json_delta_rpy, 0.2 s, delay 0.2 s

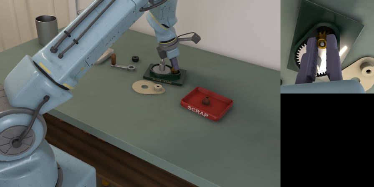R 665 -89 53, 27 -25 -93, -69 -72 0, 14. Base. Camera -187 -410 527, 73 39 -55, 50 -86 6

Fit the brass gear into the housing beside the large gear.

{"arm": {"position": {"x": 0.0, "y": 0.0, "z": -1.0}, "grip": 0.00}}
